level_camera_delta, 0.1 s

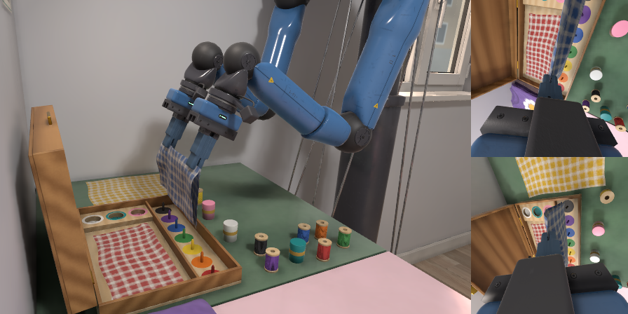R -149 222 839, -38 91 -20, 80 42 43, 2. L -71 222 689, -38 90 -20, 80 43 43, 2. Base. Camera 410, 1 29 96, 100 -5 0

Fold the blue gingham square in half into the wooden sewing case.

R487501460499500502503 L487500460499500502503
